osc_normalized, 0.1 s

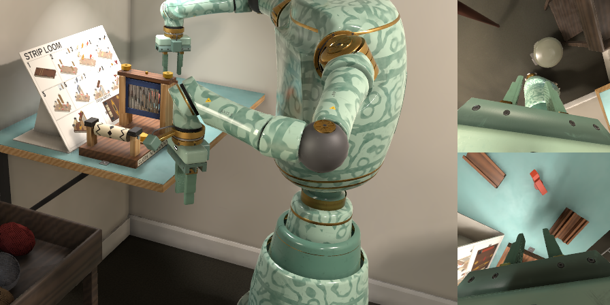R 389 -569 120, 0 1 -100, -97 -23 -1, 37. L 431 325 125, 0 0 -100, 26 -97 1, 43. Base. Camera 568 1489 741, -17 -90 -40, -98 16 7

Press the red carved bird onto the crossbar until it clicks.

[-0.018, -0.127, -0.063, 0.002, 0.002, 0.137, 0.32, 0.000, 0.000, 0.000, 0.000, 0.000, 0.000, 0.22, 0.000, 0.000, 0.000]
